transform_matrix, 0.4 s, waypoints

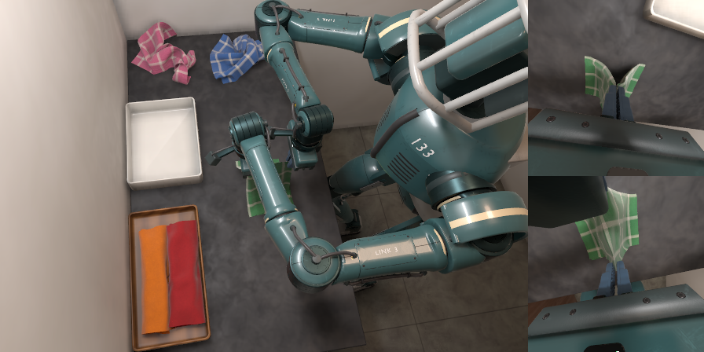R 316 -70 139, 11 -6 -99, 2 -100 6, 6. L 421 -67 139, -7 -6 -100, 2 -100 6, 2. Camera 511 372 1063, -12 -40 -91, -99 15 6
right matrix: 0.994 0.020 0.109 0.316 0.027 -0.998 -0.062 -0.070 0.107 0.064 -0.992 0.139; gripper: 0.006
left matrix: 0.997 0.017 -0.072 0.421 0.013 -0.998 -0.062 -0.067 -0.073 0.061 -0.995 0.139; gripper: 0.002

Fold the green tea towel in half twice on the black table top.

right matrix: 0.993 0.020 0.114 0.317 0.029 -0.997 -0.077 -0.075 0.112 0.079 -0.991 0.160; gripper: 0.007
left matrix: 0.998 0.017 -0.067 0.422 0.012 -0.997 -0.078 -0.071 -0.068 0.077 -0.995 0.161; gripper: 0.000
